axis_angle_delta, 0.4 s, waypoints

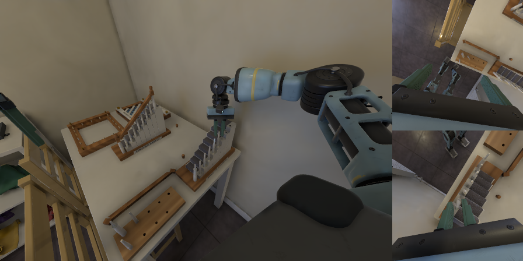R 531 -363 225, -24 12 -96, 47 88 -1, 19. L 440 175 451, 0 0 -100, 47 -88 0, 110. Base. Head -29 38. Camera 175 -42 606, 69 -39 -62, -49 -87 0

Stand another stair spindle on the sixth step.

right position: -0.2 0.6 4.2; rotation: 0.01 -0.01 -1.00 1.5
left position: 0.0 0.0 0.0
base: 0.0 0.0 0.0
